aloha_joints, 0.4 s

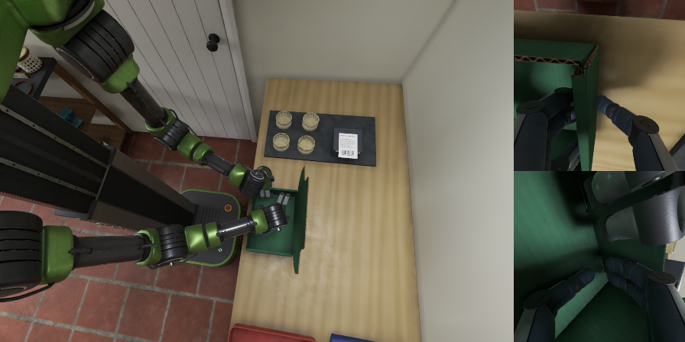R joints -26 15 62 5 -73 -54, 517 92 824, 14 71 -69, 14 68 72, 16, tips 0 -14 143, 12 16 145, -12 21 146. L joints -24 -3 90 -37 -93 -63, 452 133 839, 19 -7 -98, 2 100 -7, 8, tips 0 3 145, 12 -23 145, -12 -22 145. Torso joints 752. Base. Camera 533 -165 1881, -13 33 -93, 99 15 -9
[-0.410, -0.053, 1.573, -0.643, -1.620, -1.105, 0.06, 0.000, 0.003, 0.145, 0.012, -0.023, 0.145, -0.012, -0.022, 0.145, -0.457, 0.269, 1.078, 0.086, -1.283, -0.935, 0.12, 0.000, -0.014, 0.143, 0.012, 0.016, 0.145, -0.012, 0.021, 0.146, 0.752, 0.000, 0.000, 0.000]

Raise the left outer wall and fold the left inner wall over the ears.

[-0.372, -0.062, 1.650, -0.562, -1.634, -1.162, 0.30, 0.000, 0.027, 0.144, 0.012, -0.030, 0.146, -0.012, -0.030, 0.146, -0.459, 0.275, 1.056, 0.087, -1.270, -0.935, 0.38, 0.000, -0.042, 0.148, 0.012, 0.028, 0.147, -0.012, 0.022, 0.146, 0.752, 0.000, 0.000, 0.000]
